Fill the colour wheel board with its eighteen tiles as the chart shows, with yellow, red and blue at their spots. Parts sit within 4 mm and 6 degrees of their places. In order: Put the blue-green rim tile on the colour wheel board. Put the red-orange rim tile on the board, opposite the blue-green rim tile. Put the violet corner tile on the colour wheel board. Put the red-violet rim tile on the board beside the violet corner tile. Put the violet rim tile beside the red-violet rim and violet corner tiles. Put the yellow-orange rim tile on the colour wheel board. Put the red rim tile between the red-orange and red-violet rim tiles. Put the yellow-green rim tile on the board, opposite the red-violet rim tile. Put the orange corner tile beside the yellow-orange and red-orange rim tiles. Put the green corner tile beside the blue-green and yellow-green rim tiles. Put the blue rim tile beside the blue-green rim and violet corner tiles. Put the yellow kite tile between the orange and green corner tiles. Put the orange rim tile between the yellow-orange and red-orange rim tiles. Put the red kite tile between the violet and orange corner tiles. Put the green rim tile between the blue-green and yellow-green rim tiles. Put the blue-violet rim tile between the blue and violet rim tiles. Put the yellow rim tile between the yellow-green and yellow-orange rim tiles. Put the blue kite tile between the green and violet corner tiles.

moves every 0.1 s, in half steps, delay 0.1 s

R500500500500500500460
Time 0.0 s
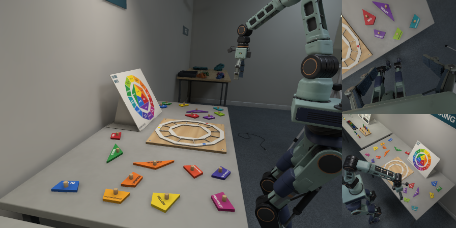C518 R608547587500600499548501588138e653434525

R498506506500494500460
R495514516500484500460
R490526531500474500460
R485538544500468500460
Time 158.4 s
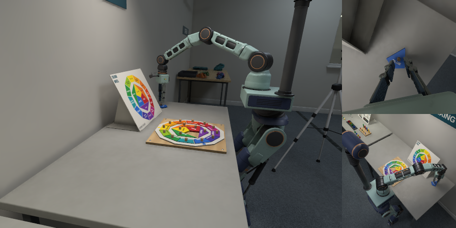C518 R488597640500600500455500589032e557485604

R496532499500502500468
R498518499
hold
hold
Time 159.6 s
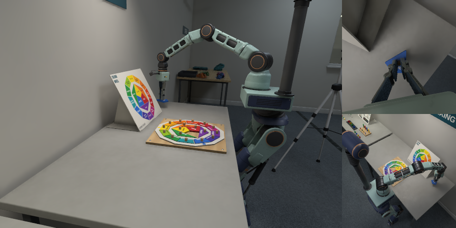C518 R489590637500600501450499586012e558481602

R544474417500452497500
R548488400498450496500
R551496387498448496500
R547500381499450494500
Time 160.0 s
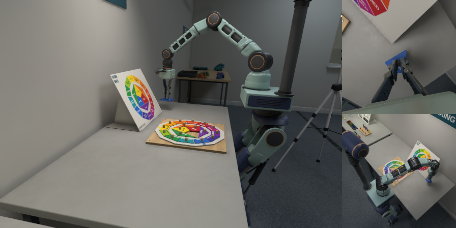C518 R497586621501600501426500567012e565465596

R544500382499450494500
R541500379500450497500
R540500378500450497500
R536500380501452496500
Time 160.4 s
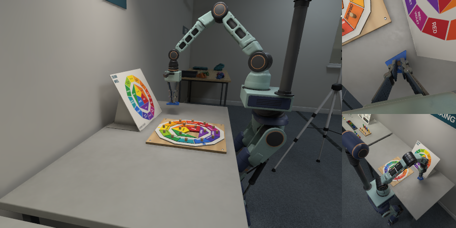C518 R508585592502600503405502530012e569454587

R533500377501450496500
R531500376500450497500
R531500373500450497500
R528500376501450498500
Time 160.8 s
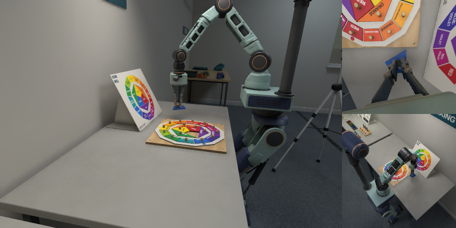C518 R516585565503600505400504493012e569449576

R529502375503450497500
R529500375501450498500
R528502373501450498500
R528508376501450498500
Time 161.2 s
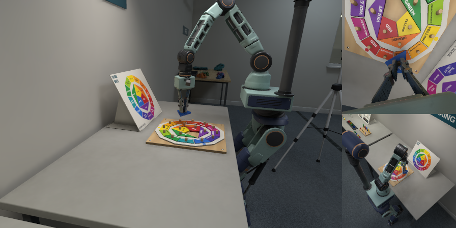C518 R522586538502600508410505456012e568447564

R530514377501450498500
R529516387501450498500
R529516395500450500500
R524514416500458500500
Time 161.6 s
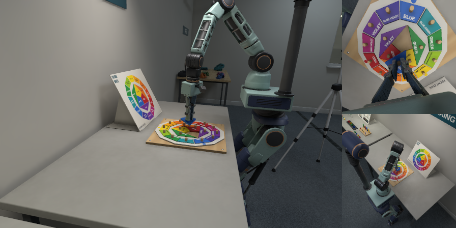C518 R528588515500600510430507429012e563450551

R520512434500466500500
R512508456500476500500
R507506475500488500500
hold
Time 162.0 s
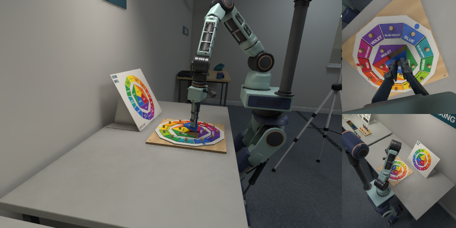C518 R532591500497599511452508413012e560453542

R501500498
hold
R500500500
R500502500
R503514500
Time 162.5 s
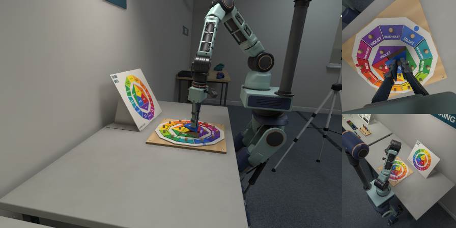C518 R532591499497599510453508412012e560453542

R506526499498500499500
R503528500
R500522500
R501516498
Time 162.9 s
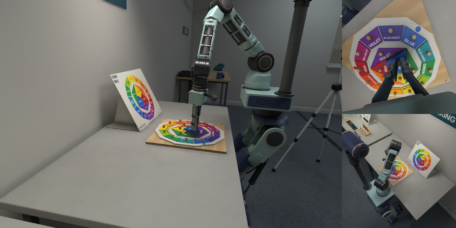C518 R533595499498600510452508412012e558456540

R501512498
R501506496
R501502493497500500500
R501504496491500498500
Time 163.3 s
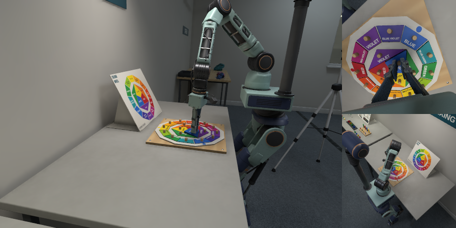C518 R533598498498600510452507412012e556457539

R500506500488500496500
R499506502488500496500
R499506502490500497520
R499504502493500499500
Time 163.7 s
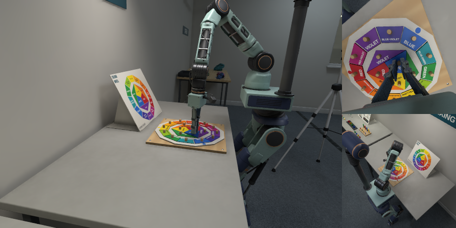C518 R533599498500600502453502412012e555458544

R502500501
R500496503
hold
hold
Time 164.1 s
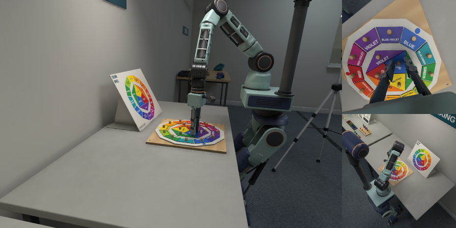C518 R533599498501600499453499412032e555458546

hold
R502480501
R503456505500500500540
R513438526500500500540
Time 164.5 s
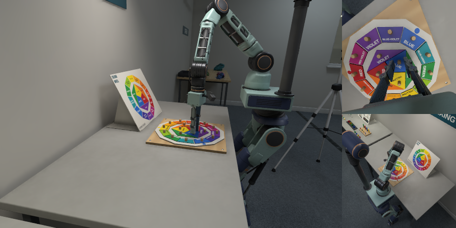C518 R533596499501600499453500412032e556457547

R522432549500500500540
R532428572500500500540
R539428588501500498540e588440566
R541428595501500498540e603442560
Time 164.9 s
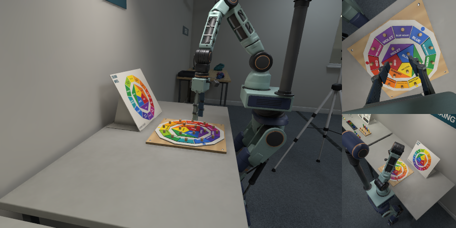C518 R537583508500600499453499412064e569446556

R541430595501500498540e618444542
R540442584501500498540e614456518
R535452575501500498531e602464498
R526468557e577476485
